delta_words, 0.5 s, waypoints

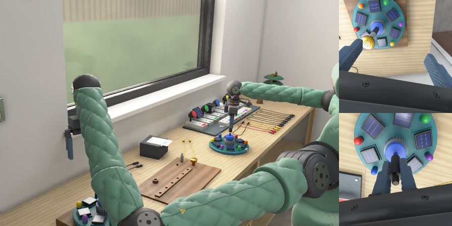R 360 675 1858, 0 100 0, -13 0 -99, 16. L -242 495 1075, 0 100 0, -81 0 -59, 110. Base. Camera 804, 1 31 95, 100 -4 0

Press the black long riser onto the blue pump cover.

R down 12 tipaway 0 close 16 L right 0 tipaway 0 B500500500
